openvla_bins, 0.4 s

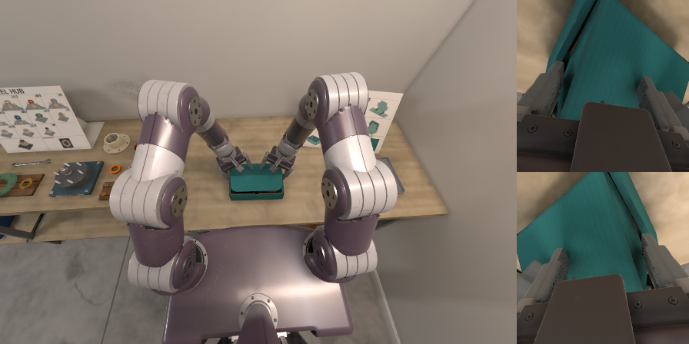R 64 -6 809, -25 48 84, 90 44 1, 93. L -81 -2 808, 24 48 84, 87 -49 3, 94. Base. Camera 1680, 0 -50 -87

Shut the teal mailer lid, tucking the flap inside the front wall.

128 134 132 129 129 125 252 128 134 132 128 127 132 255 128 128 128
